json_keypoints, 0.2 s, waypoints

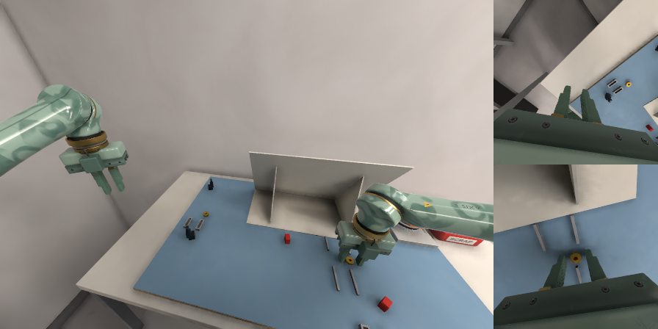R 392 -337 29, 0 0 -100, -33 -94 0, 36. L 576 298 209, 0 0 -100, 25 -97 0, 20. Base. Head -8 31. Camera 176 -13 495, 85 -12 -52, -14 -99 0
{"right": {"points": [392.2, -337.0, 149.3, 401.1, -310.7, 29.2, 382.4, -363.6, 29.4]}, "left": {"points": [576.1, 298.0, 329.0, 581.2, 278.5, 209.0, 571.2, 317.5, 209.0]}, "base": [0.0, 0.0, 0.000], "head": [-0.139, 0.542]}

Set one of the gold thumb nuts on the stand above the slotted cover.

{"right": {"points": [392.1, -337.0, 149.3, 395.1, -327.7, 29.3, 388.4, -346.7, 29.4]}, "left": {"points": [576.0, 298.6, 328.5, 580.8, 278.6, 208.6, 570.8, 317.6, 208.5]}, "base": [0.2, 0.4, 0.001]}
